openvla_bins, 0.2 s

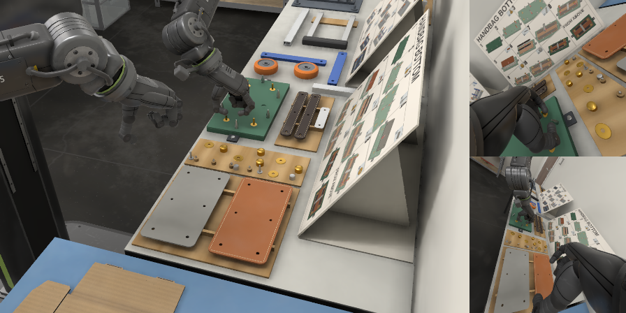R -124 -36 802, 2 79 61, 81 -37 46, 39, tips 12 4 96, 13 75 97, 5 37 62, -8 34 55, -18 33 50. L -4 -88 1124, 1 80 61, -99 -8 12, 11, tips 15 -23 91, 15 -56 91, 5 -37 62, -8 -34 56, -18 -33 50. Base. Camera 663, -2 -79 -61

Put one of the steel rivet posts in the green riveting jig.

128 129 128 128 128 128 123 128 128 128 128 128 128 128 128 128 128 128 128 128 128 128 139 145 106 127 107 112 34 128 128 128 128 128 128 128 128 128 128 128 128 128 128 128 128 128 128
